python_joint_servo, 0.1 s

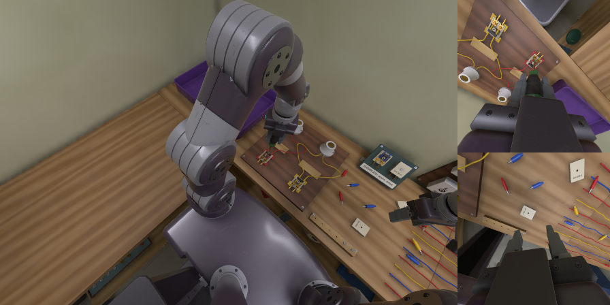R joints 9 14 22 103 0 41 -45, 422 -250 172, 1 -1 -100, 59 -81 1, 52. L joints 1 1 25 116 0 38 -150, 360 194 185, 1 0 -100, -51 86 0, 30. Torso joints 706. Base. Camera -12 46 749, 34 34 -88, 71 -70 0
right.servo_j([0.164, 0.246, 0.379, 1.798, -0.006, 0.710, -0.786])
right.gripper.move(0.052)
left.servo_j([0.014, 0.018, 0.434, 2.027, -0.004, 0.656, -2.614])
left.gripper.move(0.030)
torso.move(0.706)
base.move(0.000, 0.000, 0.000)

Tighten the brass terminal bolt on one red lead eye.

right.servo_j([0.164, 0.247, 0.379, 1.796, -0.006, 0.710, -0.786])
left.servo_j([0.008, 0.013, 0.418, 2.016, -0.001, 0.693, -2.346])
left.gripper.move(0.021)
